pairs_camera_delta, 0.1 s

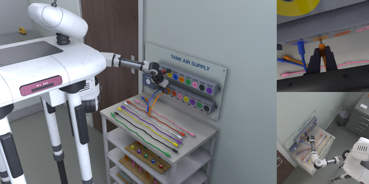R 174 -4 1649, 37 60 71, 67 36 -65, 12. Base. Camera 924, 0 -88 -47

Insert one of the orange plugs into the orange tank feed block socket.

position x=+7 y=-3 z=+6 rotation rx=+0.3 ry=+0.2 rz=-0.4 grip=-12 | base forward=+0 left=+0 turn_left=+0.0
